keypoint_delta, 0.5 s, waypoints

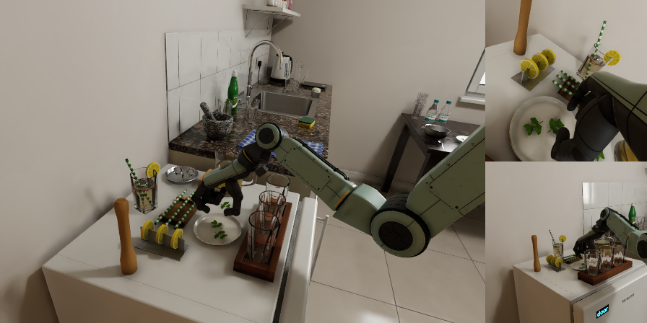R -28 488 631, -1 99 -15, -99 2 16, 21, tips 22 28 129, 23 84 131, 8 52 90, -13 48 80. Camera 527, 4 45 89, 100 -9 0

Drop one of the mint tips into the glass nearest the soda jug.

R496508511510498490499497474t500500500i500500500m500500500r500500500
